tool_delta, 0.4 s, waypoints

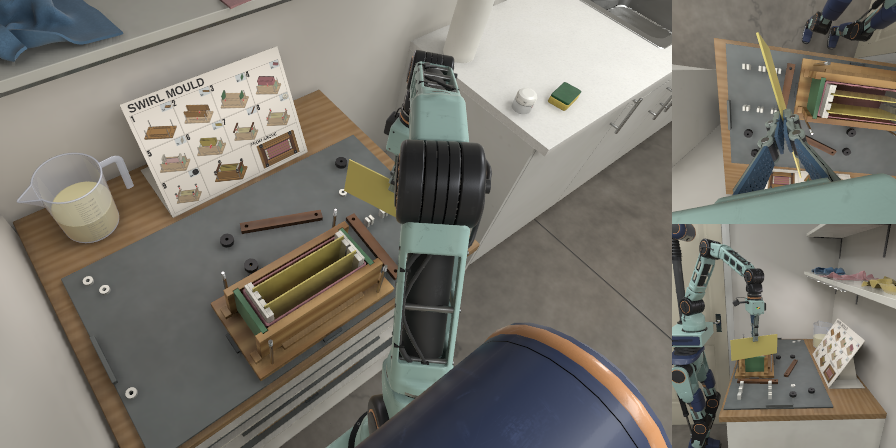R 190 788 665, -1 100 -1, -51 -2 -86, 2. Base. Camera 1052, 6 82 57, 100 -8 0

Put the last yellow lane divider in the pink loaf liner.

R468589488500501446498 B500500500
